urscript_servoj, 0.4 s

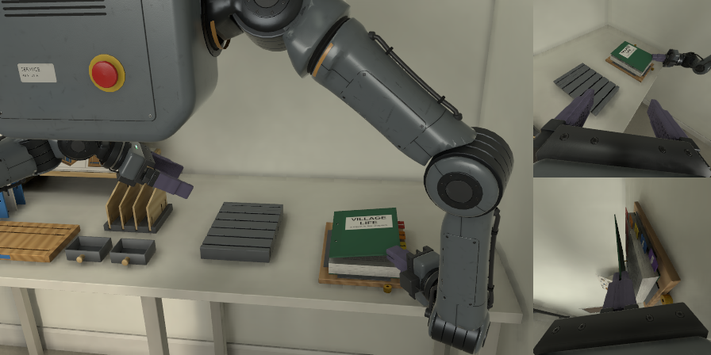R joints -23 55 -51 63 68 52 -19, 263 -446 70, 84 53 -7, 0 -12 -99, 2. L joints -38 18 -22 144 -39 -44 -171, 224 -16 238, 39 -73 -56, -88 -47 0, 94. Torso joints 525. Base. Camera -711 -369 673, 90 17 -41, 17 -98 -4
servoj([-0.4018, 0.9576, -0.8950, 1.0942, 1.1823, 0.9041, -0.3300]) # right
rq_move(250) # right
servoj([-0.6575, 0.3168, -0.3833, 2.5070, -0.6891, -0.7714, -2.9771]) # left
rq_move(0) # left
set_torso([0.525])
set_base([0.000, 0.000, 0.0000])

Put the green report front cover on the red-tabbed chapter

servoj([-0.3883, 0.9202, -0.8804, 1.0445, 1.1761, 0.9355, -0.3207]) # right
rq_move(254) # right
set_base([0.000, 0.000, -0.0002])
